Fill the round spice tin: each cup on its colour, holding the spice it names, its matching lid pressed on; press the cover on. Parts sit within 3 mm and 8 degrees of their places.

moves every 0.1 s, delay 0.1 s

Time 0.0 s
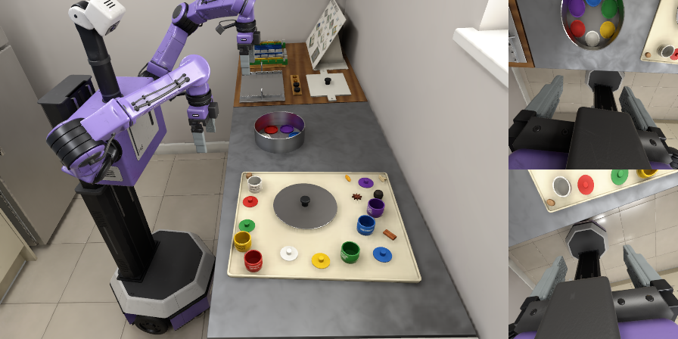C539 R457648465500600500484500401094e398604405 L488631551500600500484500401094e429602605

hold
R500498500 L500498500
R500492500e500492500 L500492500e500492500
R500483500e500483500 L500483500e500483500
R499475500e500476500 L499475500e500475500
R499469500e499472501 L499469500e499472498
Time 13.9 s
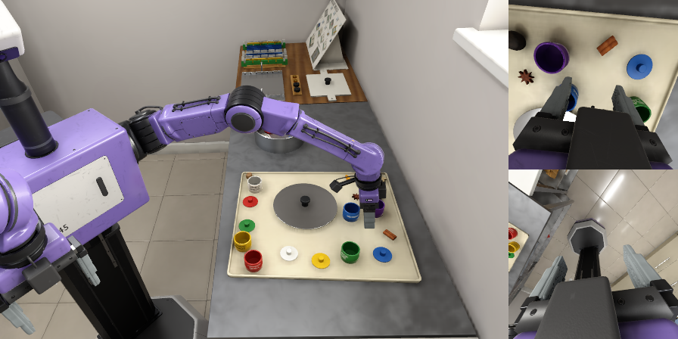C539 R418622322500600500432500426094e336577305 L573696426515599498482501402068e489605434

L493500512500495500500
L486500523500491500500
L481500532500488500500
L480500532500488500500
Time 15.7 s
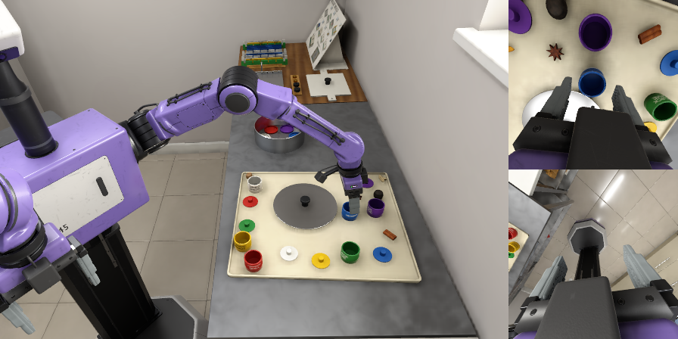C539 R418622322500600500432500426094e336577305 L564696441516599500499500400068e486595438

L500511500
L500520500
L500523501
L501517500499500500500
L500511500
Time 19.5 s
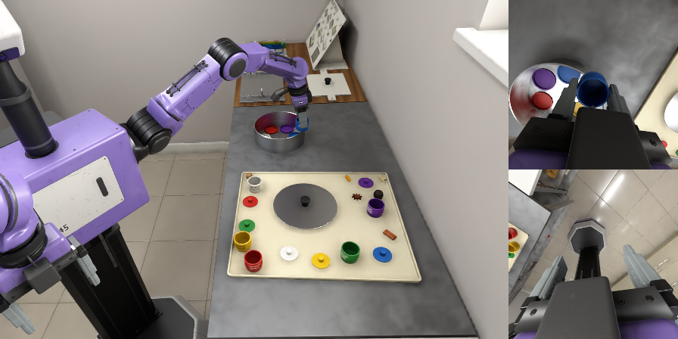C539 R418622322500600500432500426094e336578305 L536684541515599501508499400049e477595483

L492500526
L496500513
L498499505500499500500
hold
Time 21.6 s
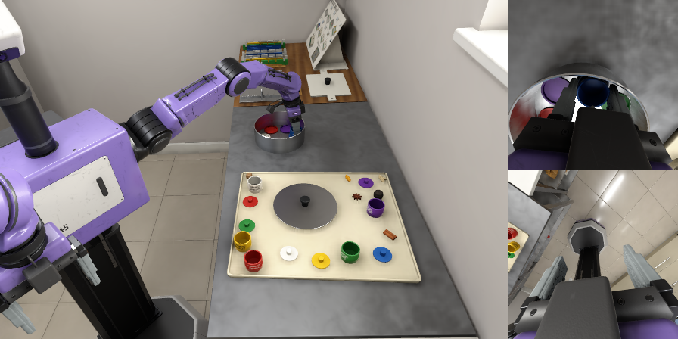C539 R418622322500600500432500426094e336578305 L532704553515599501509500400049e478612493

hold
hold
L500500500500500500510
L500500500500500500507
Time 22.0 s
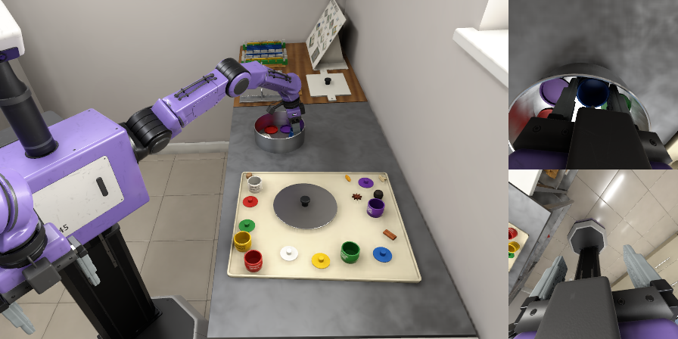C539 R418622322500600500432500426094e336578305 L532705552515599501509500400052e478612493

hold
hold
L499494500
L499484500
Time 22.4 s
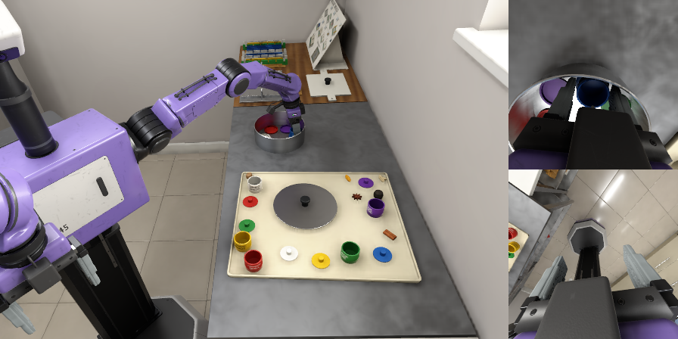C539 R418622322500600500432500426094e336578305 L532705553515599501509500400056e478612493

L500472500
L500461500
L504460490500500499500
L513465473
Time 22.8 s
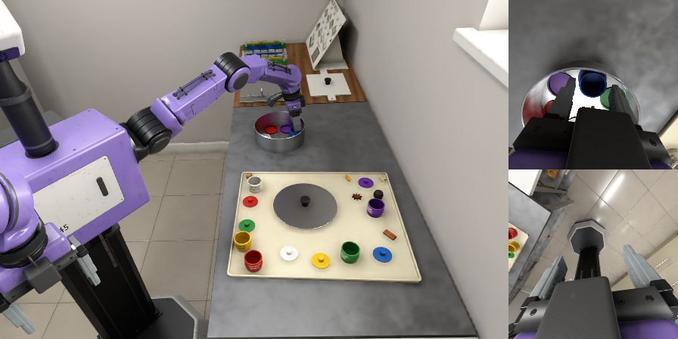C539 R418622322500600500432500426094e336577305 L532695553515599501509500400056e477607491

L521478455500499498500
L527490444500499498500
L529500439500499498512e510482463
L530504438500499497500e512488463
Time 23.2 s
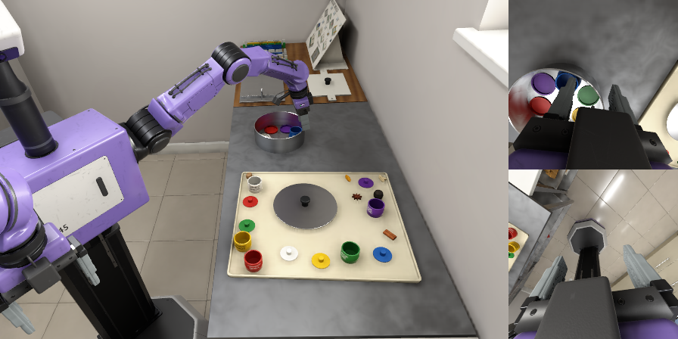C539 R418622322500600500432500426094e336577305 L540687537518598502510500401061e479597482

L530505437500499497500
L530505437500499497500
L530505437500499497500
L529505437500499497500
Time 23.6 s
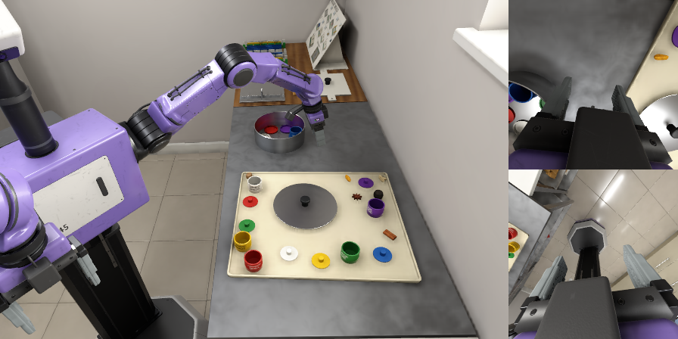C539 R418622322500600500432500426094e336577305 L551689515521598503512500401068e483593469

L530505438500499497500
L530505438500499497500
L530505438500499497500
L530505437500499497500e508512463
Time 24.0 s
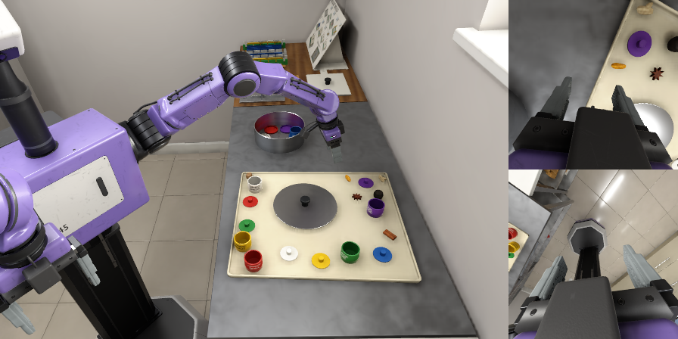C539 R418622322500600500432500426094e336577305 L562691493525597504513501401068e486593456

L530505437500499497500e508516463
L530505437500499497500e506518465
L529506438500499497500e506521467
L529506438500499497500
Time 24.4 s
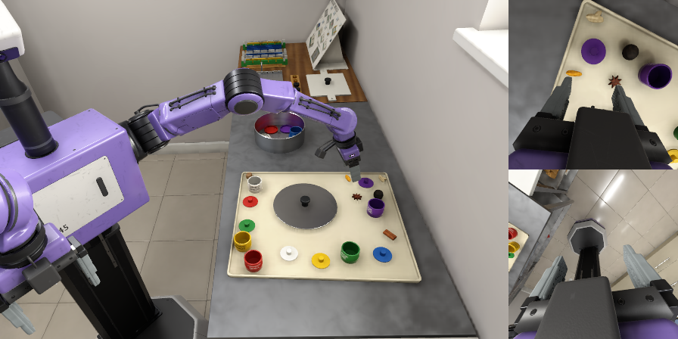C539 R418622322500600500432500426094e336577305 L573693470528596505515501401068e488598443

L528505441500499497500
L526505445500499497500
L521503456
L515502469
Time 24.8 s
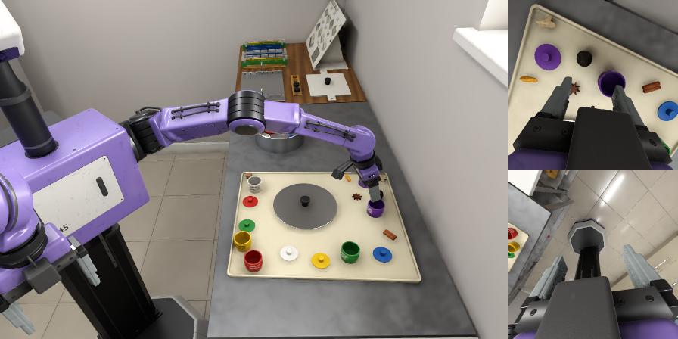C539 R418622322500600500432500426094e336577305 L582695450531595506516501401068e490607433

L509501482
L504500492499500499500
hold
hold
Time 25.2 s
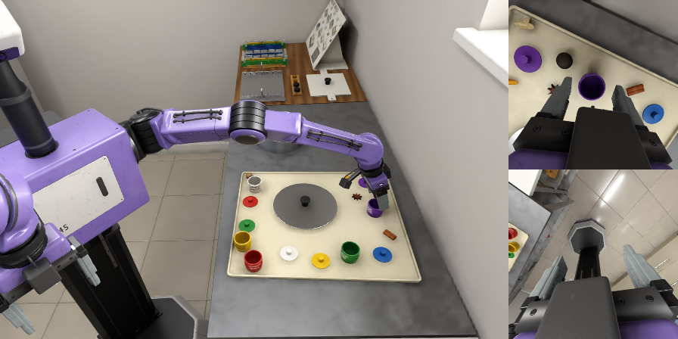C539 R418622322500600500432500426094e336577305 L585696443532595505517500401068e491612431

L500500500
hold
L500506500
L501517500
L501523500
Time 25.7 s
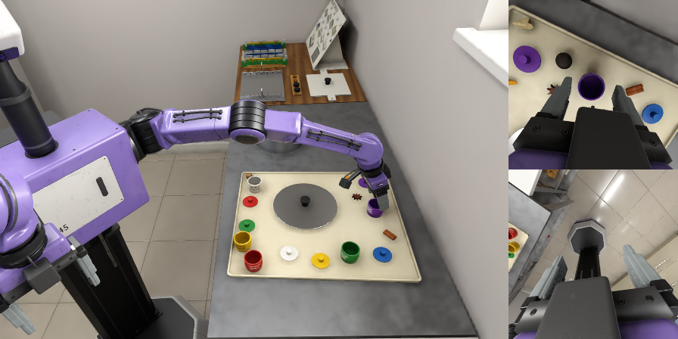C539 R418622322500600500432500426094e336577305 L586696443532595505517500401068e491612431

L501521500
L500514501
L500508500
L500503500500500499460
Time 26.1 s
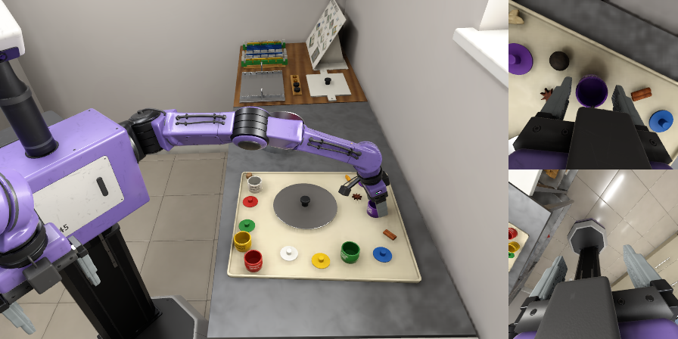C539 R418622322500600500432500426094e336577305 L586703443532595505517500401068e492617432

L500502500500500500460
L500501500500500500460
L500501500500500500490
L500501500500500500490
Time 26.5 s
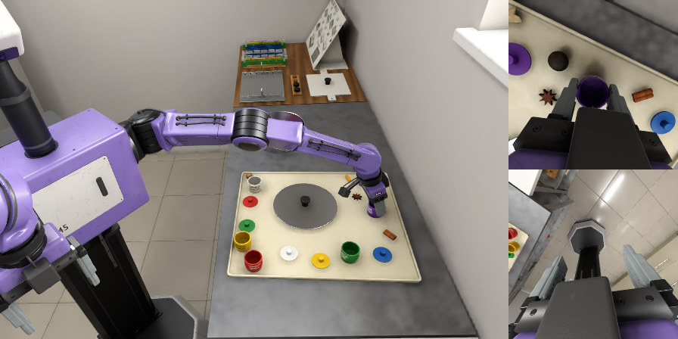C539 R418622322500600500432500426094e336577305 L586704443532595505517500401049e492618432

L500501500500500500490
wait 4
L500486500
L499470502
L496453509500498500500
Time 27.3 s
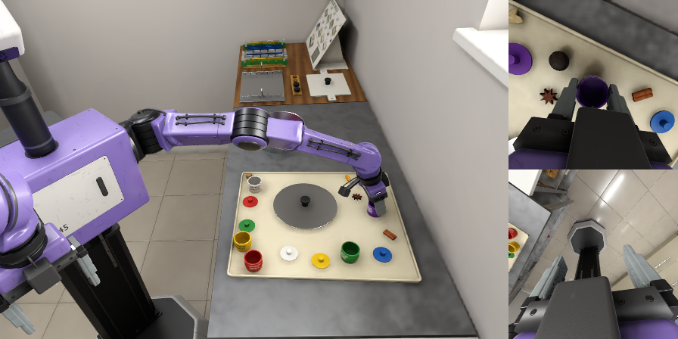C539 R418622322500600500432500426094e336577305 L586702443532595505517500401049e492618432

L489448520500495500500e490461497
L482458536500492500500e488461501
L476473550501489500500
L472488559501487501500
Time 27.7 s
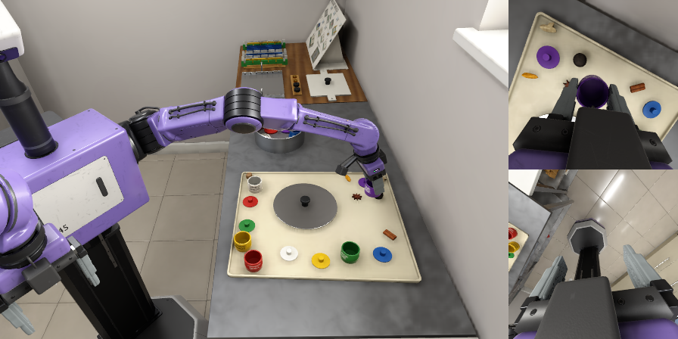C539 R418622322500600500432500426094e336577305 L582686451532594507523499403049e488604431

L470496563500486501500
L469500564500485501500
L469500563500485500500
L469500562501486500500e497489517
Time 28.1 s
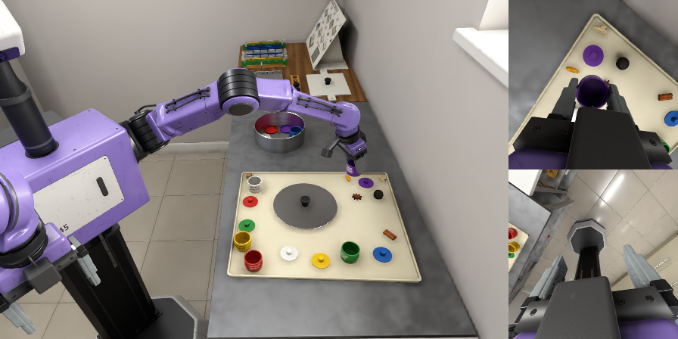C539 R418622322500600500432500426094e336577305 L571684474530595512539500408049e486595437

L469500562500486500500e498492519
L469500563500486500500
L469500563500486500500
L469500563501486501500
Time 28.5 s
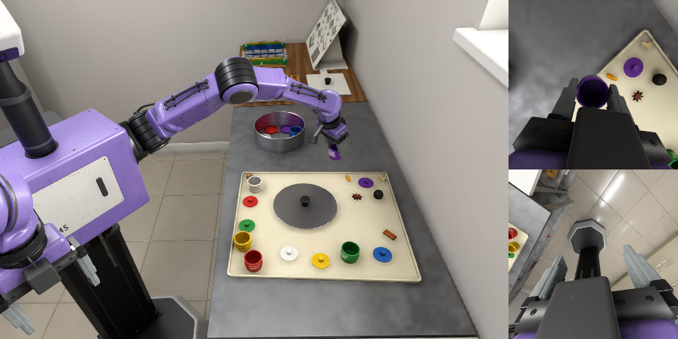C539 R418622322500600500432500426094e336578305 L560684496528594517554499416049e485591444

L469500562501486501500
L469500562500486500500
L469500562500486500500
L469500563500486500500e500506528
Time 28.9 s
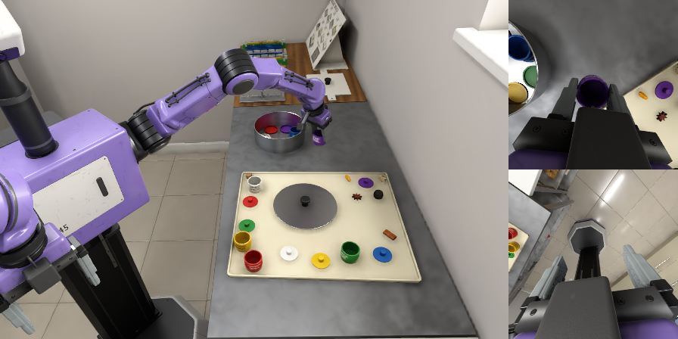C539 R418622322500600500432500426094e336578305 L549684518524595522568500427049e484590454

L469499562501486500500
L469499562501486500500
L469500562501486500500
L469500562500486500500
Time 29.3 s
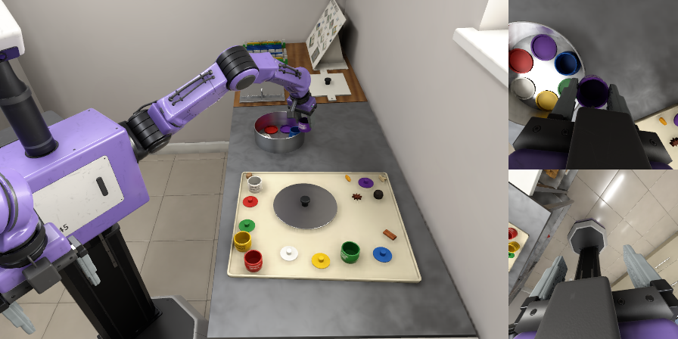C539 R418622322500600500432500426094e336577305 L538684540520595526580500440049e484593464

L469500561500486500500
L472500555500488500500
L477500546501490500500
L484499532501493500500
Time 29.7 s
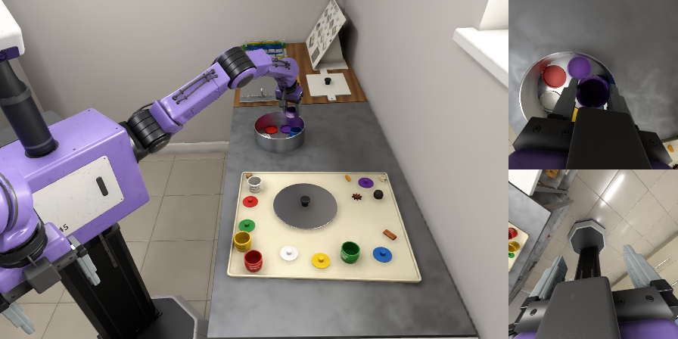C539 R418622323500600500432500426094e336577305 L528684561515595528588500453049e482598477

L489499520501495500500
hold
L498499503
L500500501
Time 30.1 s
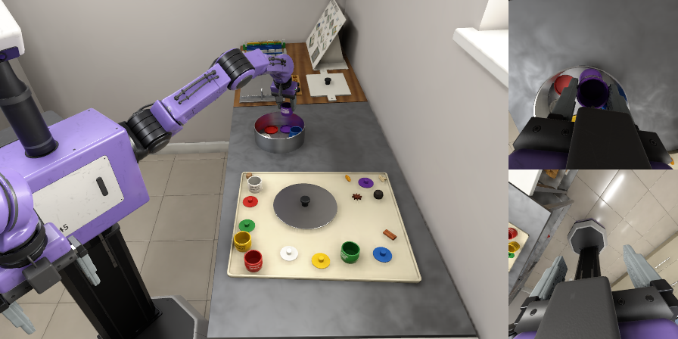C539 R418622322500600500432500426094e336577305 L524684568513595529591500458049e481601483

hold
hold
L500512500
L500524500
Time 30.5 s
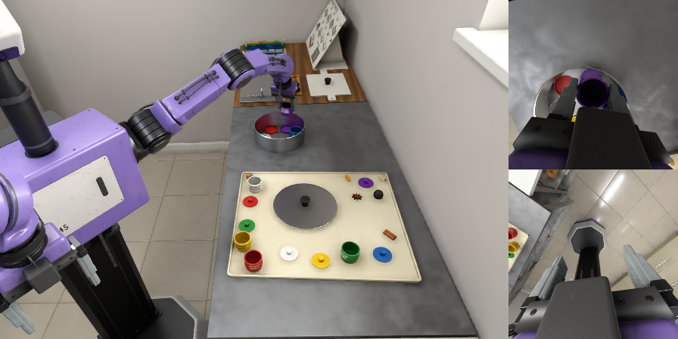C539 R418622322500600500432500426094e336577305 L524684569513595530591500458049e481602483

L500537500
L500542501
L500538500
L500529500
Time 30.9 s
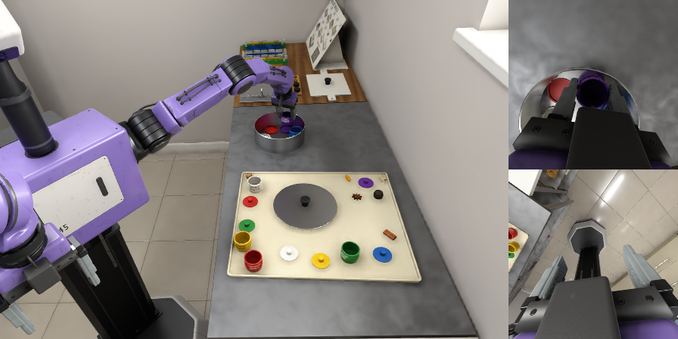C539 R418622322500600500432500426094e336577305 L524697569513595529591500458049e481607485

L500519499
L499512499
L499507500
L500503500
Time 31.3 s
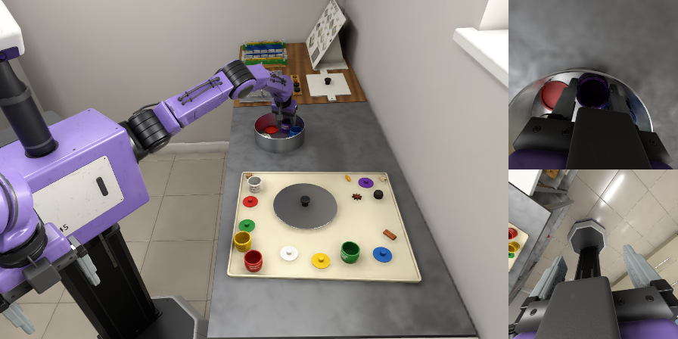C539 R418622322500600500432500426094e336577305 L524704569513595530591500458049e481612488

hold
hold
L500500500500500500510
L500500500500500500507
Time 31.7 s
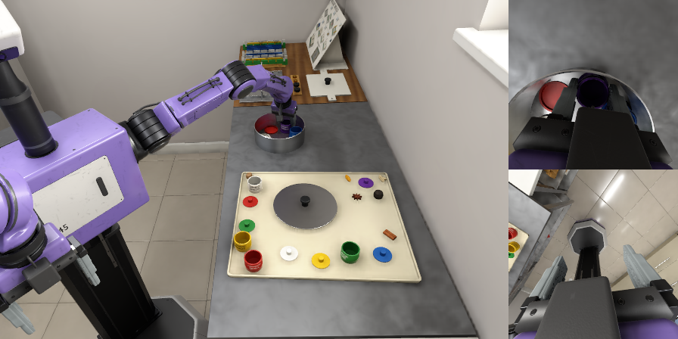C539 R418622322500600500432500426094e336577305 L524705569513595530591500458052e481612488

hold
hold
L500494500
L500484500
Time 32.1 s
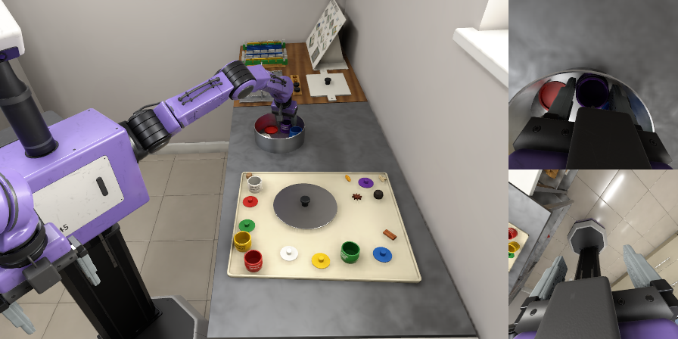C539 R418622322500600500432500426094e336577305 L524705569513595530591500458056e481612488

L500471500
L500460499
L502458489500501500500e503475481
L505465470499503501500e505471471
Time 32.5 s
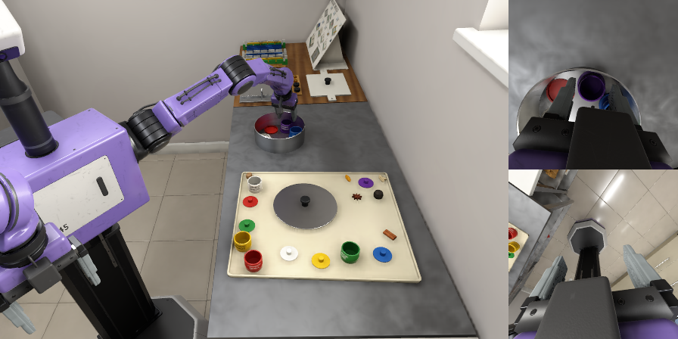C539 R418622323500600500432500426094e336577305 L524694568514595530591500458056e481607486

L509477452498505501500e506470463
L512490438496507502500
L513499433496507502512
L513503431496507503500
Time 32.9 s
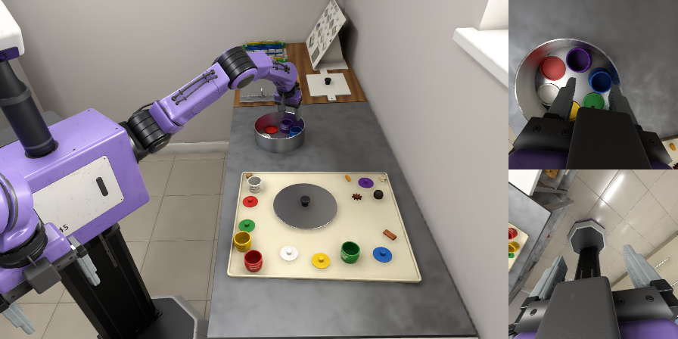C539 R418622322500600500432500426094e336577305 L528687552514595526588500453056e483597474

L513505430496507503500
L513505430496508503500
L513505430496508503500
L513505430496508503500
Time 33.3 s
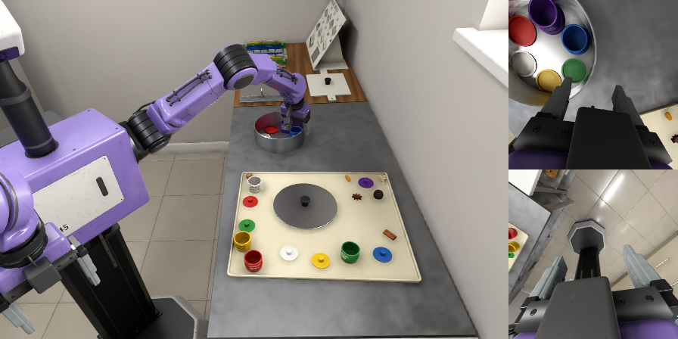C539 R418622322500600500432500426094e336577305 L532688527514597521584500445068e483590460

L513505430496507503500e498494462
L513505430496507502500e497496462
L513505430496507502500
L512505431497508503500
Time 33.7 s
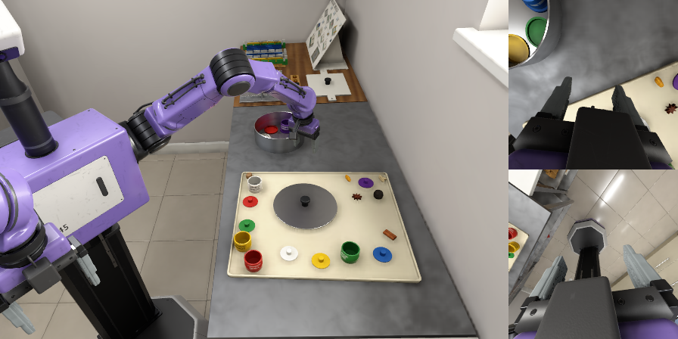C539 R418622322500600500432500426094e336577305 L537689503513598516578500438068e482587446

L512505431497508503500
L512505432497508503500
L513505432496507503500
L513505432496507503500
